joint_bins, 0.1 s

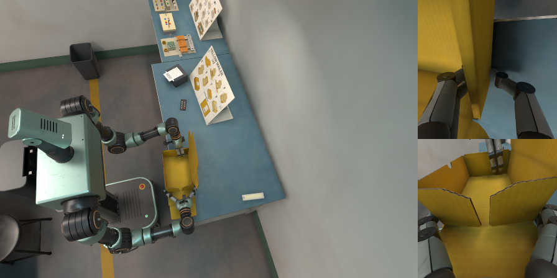R joints 2 11 87 77 -88 3, 437 -97 841, 3 91 -41, 100 -6 -5, 126, tips 0 -89 137, 12 85 139, -12 87 139. L joints 9 -8 99 13 -100 -91, 490 117 824, 13 -34 -93, 11 94 -33, 4, tips 0 10 144, 12 -12 144, -12 -12 145. Torso joints 734. Base. Camera 411 -397 2167, 18 38 -91, 96 -26 8

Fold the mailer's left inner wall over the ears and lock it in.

128 128 128 128 128 128 255 128 127 128 128 128 128 128 128 128 128 128 129 128 129 128 1 128 134 131 128 125 129 128 124 130 128 128 128 128
